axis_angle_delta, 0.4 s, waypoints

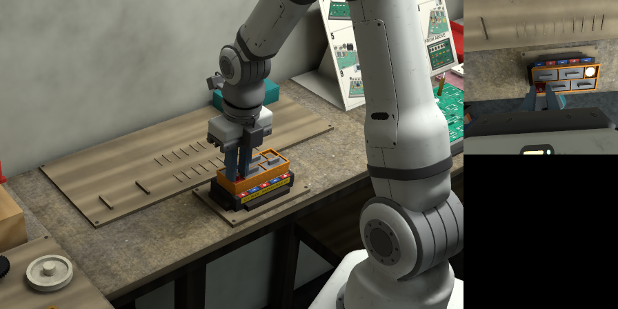R 422 -163 73, 1 0 -100, -35 -94 0, 19. Camera -92 792 848, 40 -72 -56, -86 -51 5

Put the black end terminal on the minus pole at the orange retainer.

position: 2.4 -2.9 2.8; rotation: -0.04 -0.08 1.00 0.8; gripper: 2.5
